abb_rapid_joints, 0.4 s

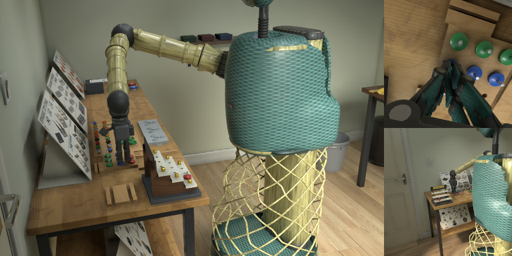R joints 111 31 60 111 -79 -66 -96, 670 -46 43, 0 0 -100, -18 -98 0, 5. Torso joints 541. Base. Camera 1031 1366 711, -40 -84 -36, -90 44 -3
MoveAbsJ [111.2,30.9,60.1,111.4,-79.1,-66.4,-96.0], vmax, fine, tool0;
g_MoveTo 4.6;
Set_torso [541.1];
Set_base [0.0,0.0,0.0];

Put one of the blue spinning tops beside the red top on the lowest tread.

MoveAbsJ [112.3,31.4,61.2,112.0,-77.9,-67.8,-96.0], vmax, fine, tool0;
g_MoveTo 0.0;
